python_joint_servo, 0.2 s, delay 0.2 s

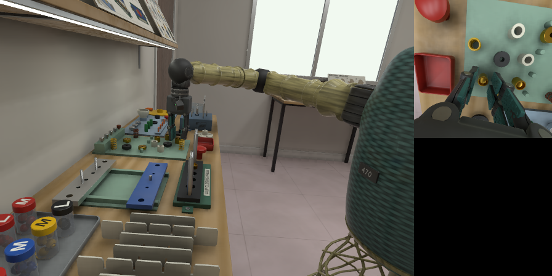R joints 97 70 88 114 -86 -94 -32, 649 -395 40, 0 0 -100, 97 -24 0, 30. Torso joints 446. Base. Camera 616 493 315, -8 -95 -30, -100 6 7
arm.servo_j([1.697, 1.227, 1.538, 1.991, -1.500, -1.634, -0.561])
arm.gripper.move(0.030)
torso.move(0.446)
base.move(0.000, 0.000, 0.000)

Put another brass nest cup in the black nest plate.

arm.servo_j([1.696, 1.227, 1.536, 1.989, -1.501, -1.630, -0.562])
arm.gripper.move(0.013)
